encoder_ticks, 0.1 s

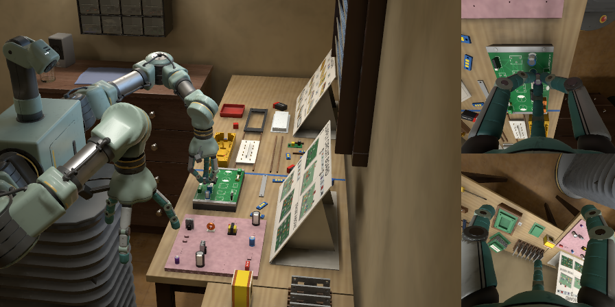R joints 119 60 -85 111 -123 147 88, 385 -319 318, 0 0 -100, 0 100 0, 142, tips 0 -82 147, 71 41 147, -71 41 147. L joints 107 65 -115 121 -116 93 -124, 403 329 81, 0 -1 -100, -87 -49 0, 9, tips 0 12 147, 11 -7 146, -10 -6 147. Torso joints 291. Base. Camera 708 -1236 984, -12 88 -46, 99 14 0
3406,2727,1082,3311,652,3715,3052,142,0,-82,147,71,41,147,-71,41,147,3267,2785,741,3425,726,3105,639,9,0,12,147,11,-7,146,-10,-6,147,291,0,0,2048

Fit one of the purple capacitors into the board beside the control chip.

3406,2727,1081,3310,651,3715,3051,142,0,-82,147,71,41,147,-71,41,147,3295,2869,707,3318,721,3126,441,0,0,7,144,5,-3,143,-3,-1,143,291,0,0,2048
